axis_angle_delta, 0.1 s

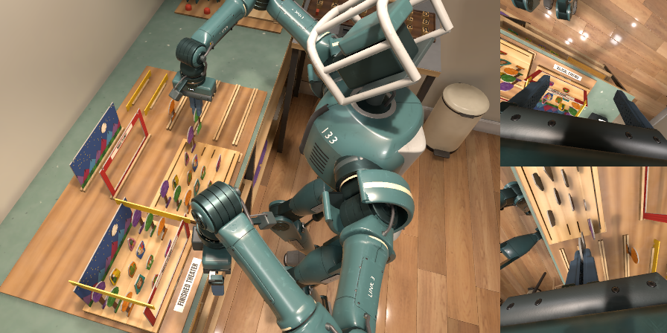R 450 -183 206, 0 0 -100, 97 -25 0, 2. L 350 327 327, 0 0 -100, 0 100 0, 110. Base. Camera 314 617 1046, -2 -58 -81, -100 -1 4

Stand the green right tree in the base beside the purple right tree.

right position: -0.5 1.3 -4.6; rotation: 0.98 -0.17 -0.06 0.2; gripper: 0.0
left position: 0.0 0.0 0.0
base: 0.0 0.0 0.0
